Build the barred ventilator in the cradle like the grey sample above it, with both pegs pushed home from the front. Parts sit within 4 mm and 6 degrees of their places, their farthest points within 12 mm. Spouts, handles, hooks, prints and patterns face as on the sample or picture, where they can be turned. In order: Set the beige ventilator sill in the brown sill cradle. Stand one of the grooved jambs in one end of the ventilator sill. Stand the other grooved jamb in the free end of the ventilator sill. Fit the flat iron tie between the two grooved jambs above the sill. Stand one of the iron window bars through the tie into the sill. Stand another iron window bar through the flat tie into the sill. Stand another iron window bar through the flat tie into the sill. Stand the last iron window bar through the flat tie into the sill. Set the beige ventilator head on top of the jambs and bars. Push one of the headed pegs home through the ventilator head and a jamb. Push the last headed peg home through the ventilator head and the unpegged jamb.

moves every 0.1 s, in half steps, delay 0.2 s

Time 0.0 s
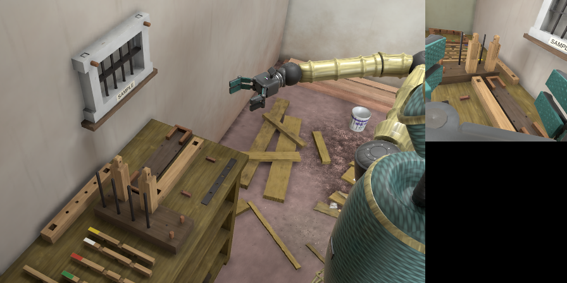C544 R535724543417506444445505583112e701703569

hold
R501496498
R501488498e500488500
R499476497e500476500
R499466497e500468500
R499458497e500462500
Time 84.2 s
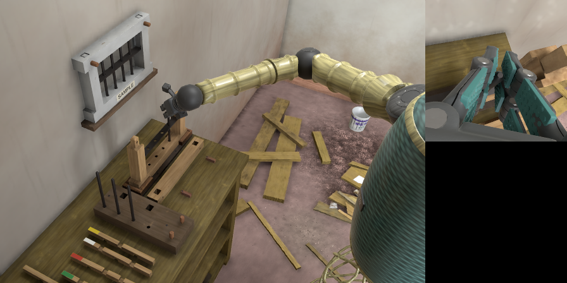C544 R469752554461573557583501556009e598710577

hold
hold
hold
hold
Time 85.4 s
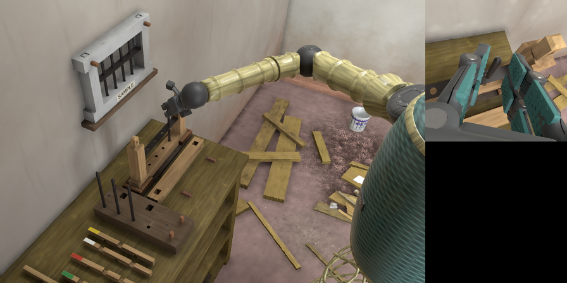C544 R474744547461573557583501556027e598707578

R493478394501472498500e468512483
R488486391500470500500e465512481
R483492391500470500500e461512479
R482496393500470500500e459514476
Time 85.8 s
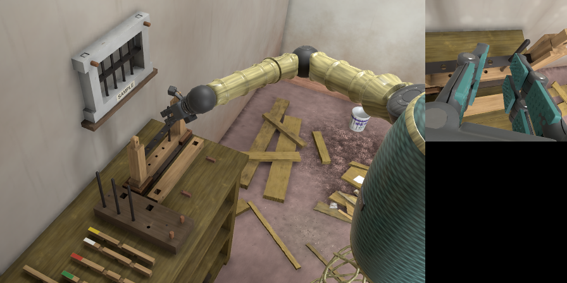C544 R475737527453573550573500569030e593708575

R479500391500468500500e458516473
R476504392499468502500e457516470
R475506394499468502500e456516467
R475508394500468500500e456516467
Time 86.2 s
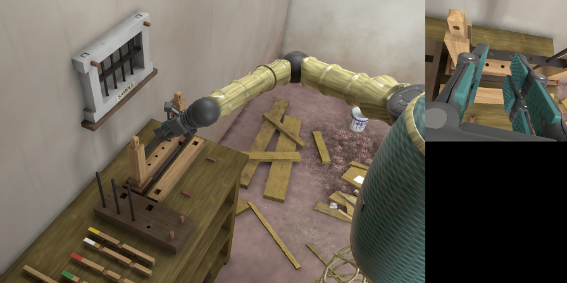C544 R471736504442572538555500584030e584711570

R473510395500468500500e455516465
R470514395499468502500e456516463
R468518399499468502500e457516461
R468518408499470502500e461514463
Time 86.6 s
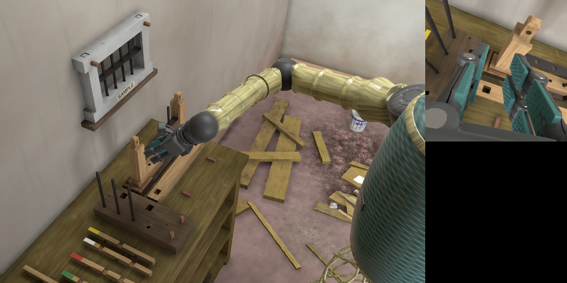C544 R466738481435572524534500594030e574714562

R471518419500476500500e463516462
R477516438500486500500
R484512458
R493504478499498502500
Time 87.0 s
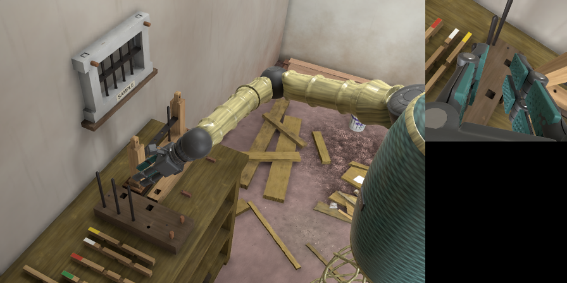C544 R459742461431572510513500599030e565717554

hold
hold
hold
hold
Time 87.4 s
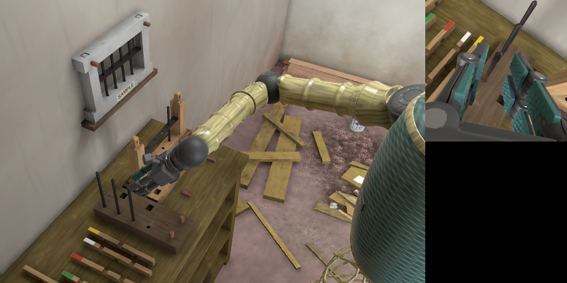C544 R457743455431572508511500599030e561719550

R487514500
R474528502
R468536505
R466534504
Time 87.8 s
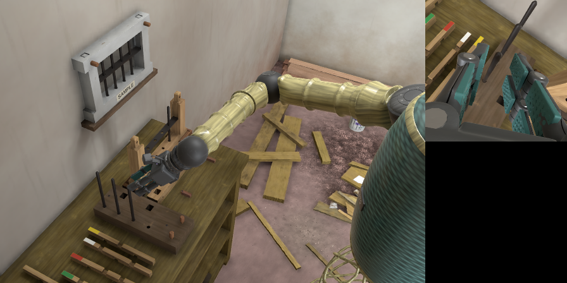C544 R456744455430571507511500599030e561719550

R470530502
R475524500
R486516501
R495506502
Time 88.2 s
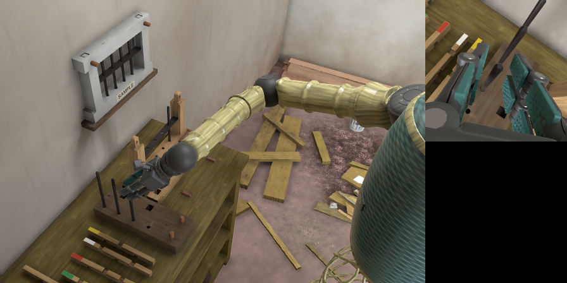C544 R449752456431572507511500599030e560721547

hold
R500498500
R501498498500500500470
Re501506498
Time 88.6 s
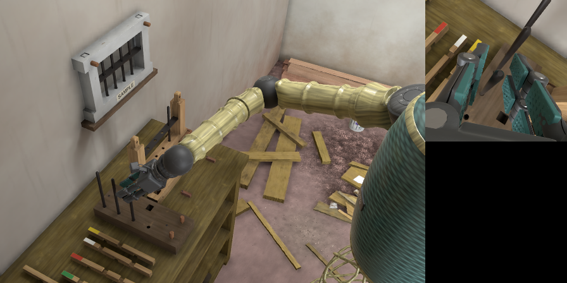C544 R447754456431572507511500599030e560722547

R500500500
hold
hold
hold
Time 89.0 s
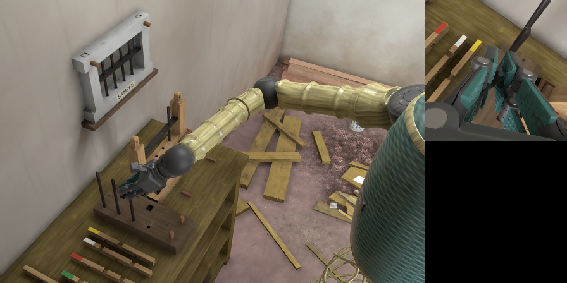C544 R447754456430571507511500599009e560722547

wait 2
R500480500
R500458500
R500436500
R503428506e492472507
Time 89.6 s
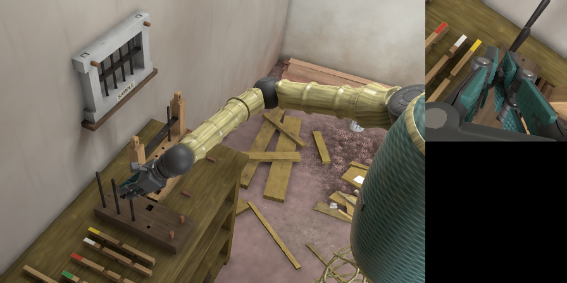C544 R447753456431572507511500599009e560722547

R510426532500502500500e507470522
R518430560500504500500e525468538
R524438579500506500500
R525448588500506500500
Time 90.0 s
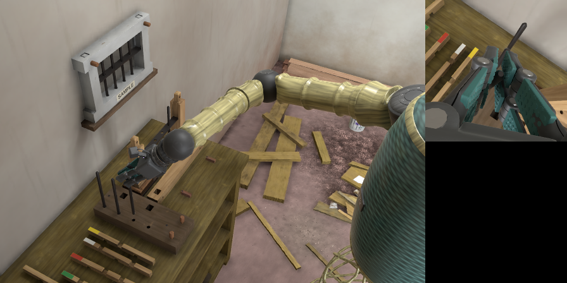C544 R447739459431572508512500599009e559715550

R527456594500506500500
R528464597500506500500e563470556
R527470598500506500500e564476550
R525474602500508500500e567476549
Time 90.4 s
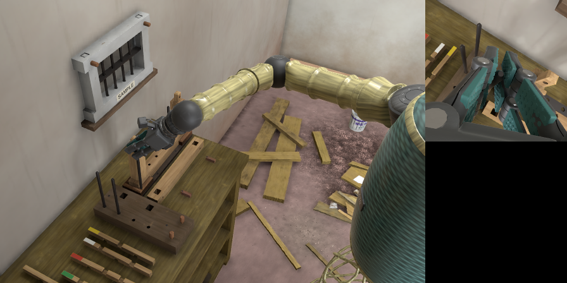C544 R453727478431572511516500599009e569707562

R524480604500508500500e567474545
R523484601502506501500e569472544
R521490600503506499500e566478538
R520494599501506498500
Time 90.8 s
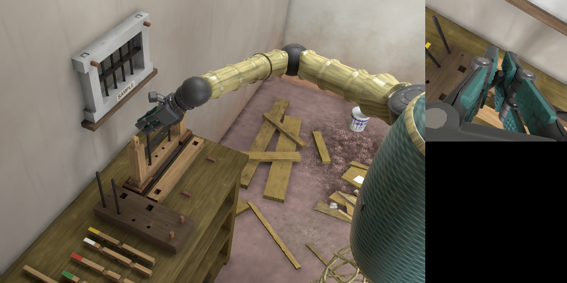C544 R458721500432572514521501598009e584702572

R514496592500506500500
R510498583500506500500
R509500573500506500500
R505500562e536496513
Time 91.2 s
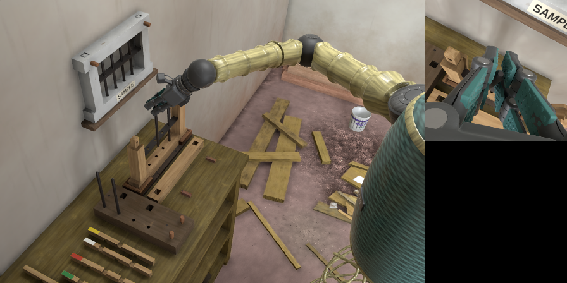C544 R462720521432572517525500597009e598697580

R504502552502502501500e529500509
R501504544
R501500532
R501498523
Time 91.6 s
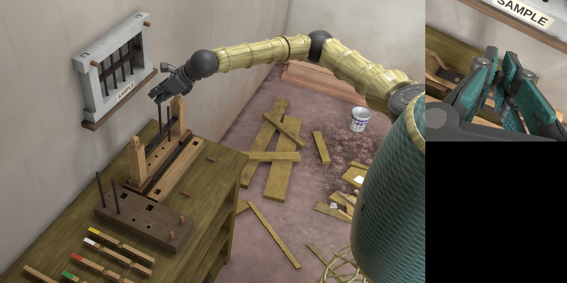C544 R463721536433572519527500596009e606695583

R502498513
hold
hold
R500498496
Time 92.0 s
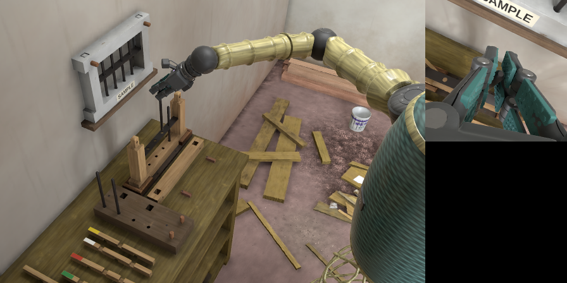C544 R463721542433571519528500596009e608694584

hold
hold
hold
hold
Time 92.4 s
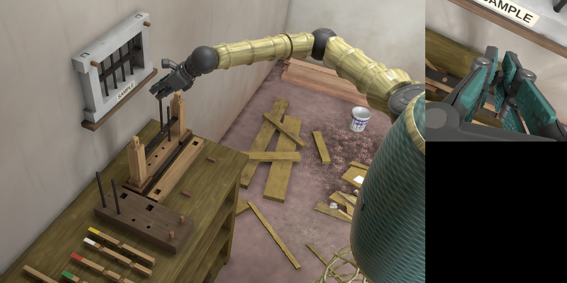C544 R463721541433571519528500596009e608694584

hold
R501508498
R501518498
R501524498
R501526498
R501534498
R501546498
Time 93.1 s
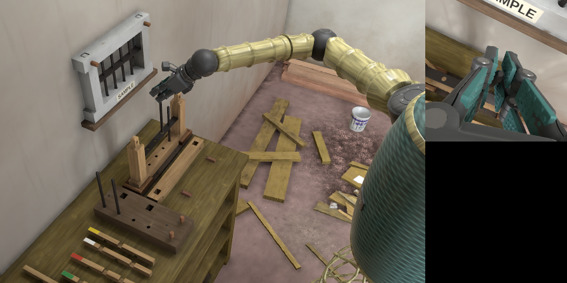C544 R463725541433571519528500596009e609694584

R500558496e504522497
R501562498e503528495
R501552498e502520496
R501534498
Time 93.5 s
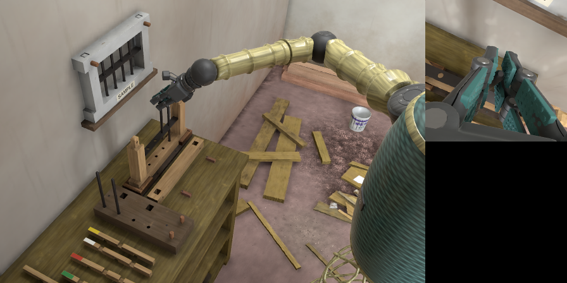C544 R463735541433571519528500596009e609697584

R501526498
R501524498
R501526498
R501526498
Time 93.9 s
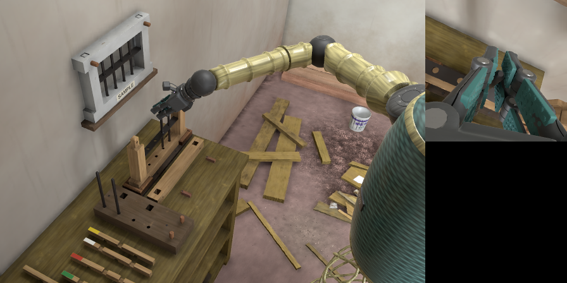C544 R463744541433571519528500596009e610700583

R501528498
R501526498
R501516498
hold
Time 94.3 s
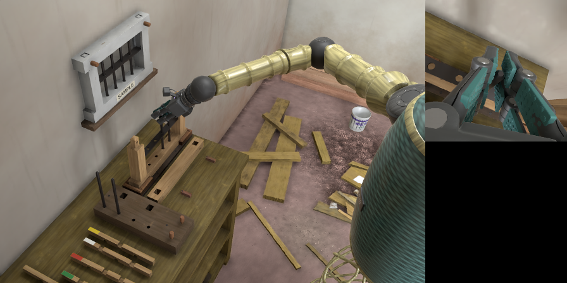C544 R463750541433571519528500596009e610702583

hold
R500500500498500499518
hold
hold
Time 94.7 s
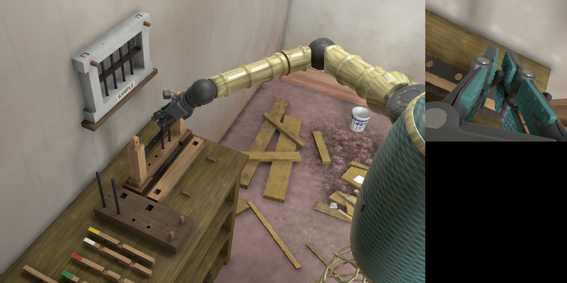C544 R463752541433571519528500596009e610703583

hold
hold
hold
hold
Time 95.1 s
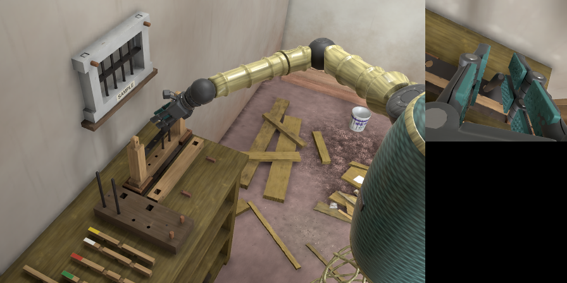C544 R463752542433572519528501596027e610703583

hold
hold
hold
hold
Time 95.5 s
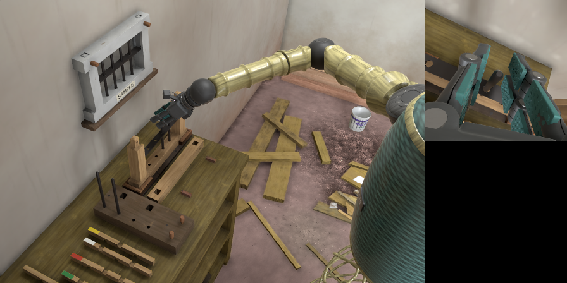C544 R463752542433572519528501596027e610703583

R514484494
R531468489
R542454486e530482512
R545450479
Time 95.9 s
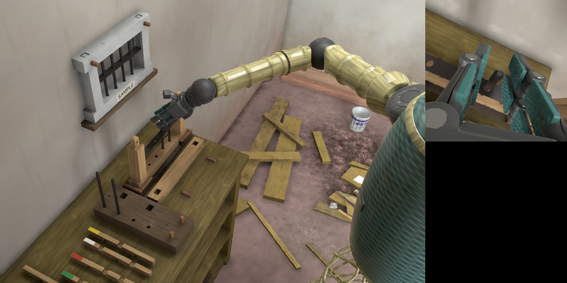C544 R464751541433572519528501596027e610702583

R538450459500494500500
R523450435500488500503
R504462412501484498500
R485474397500480500500e450520483
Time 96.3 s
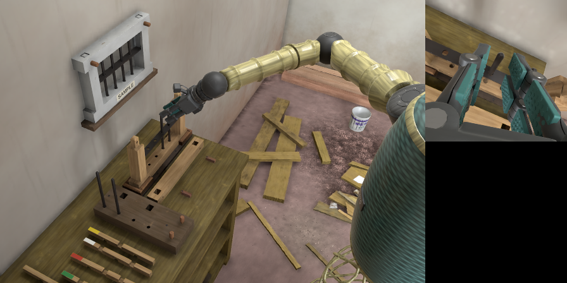C544 R473741536432571518526501597027e616697586

R470488391500478500500e436532475
R461498395500478500500e429530471
R455506399500478500500e425528467
R449510400500478500500e424528464
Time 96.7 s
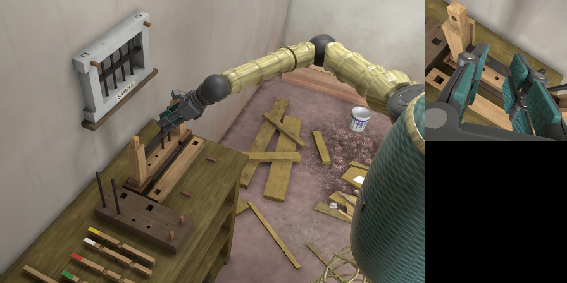C544 R471735516431571508513500599030e607700583

R446514401499478502500e424530459
R445516403499478502500e426530456
R445518404499480502500e428530452
R444518406499480502500e429524451
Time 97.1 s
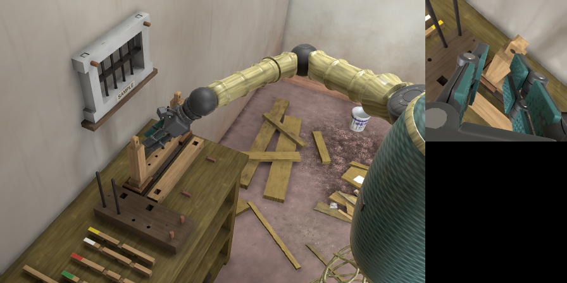C544 R461737494430571497496500600030e591707575

R448518411500480500500e434518453
R455516419502484501500e442518455
R467512439501490503500
R479506459499494502500
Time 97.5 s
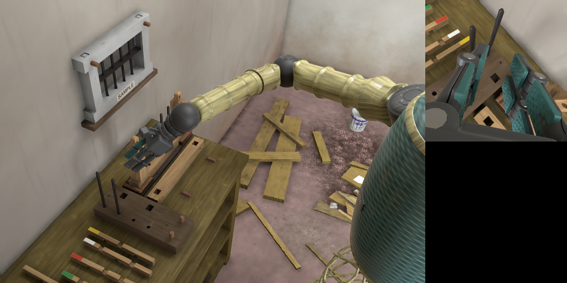C544 R449741474431571486481500598030e575712564

R490502481
hold
hold
hold
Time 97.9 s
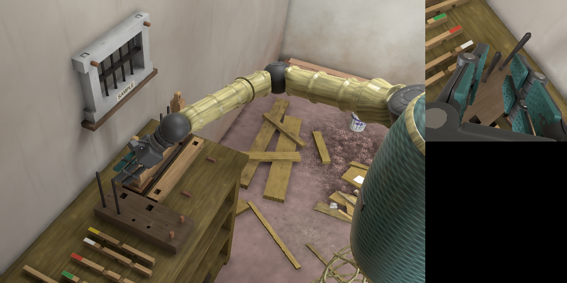C544 R443743464431571483476500597030e568714558

hold
hold
R500500500
hold
hold
R500500500
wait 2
R488512496
R476524494
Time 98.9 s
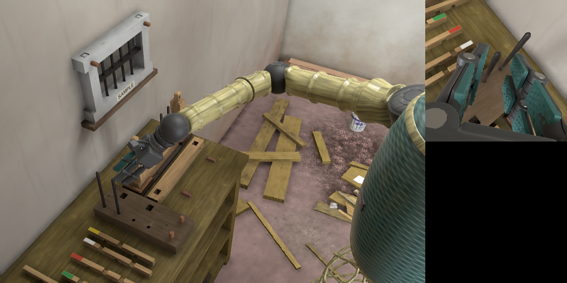C544 R443744465431571483476500597030e568714558

R466534491
R464534490
R471532491e483518477
R477524492e488518480
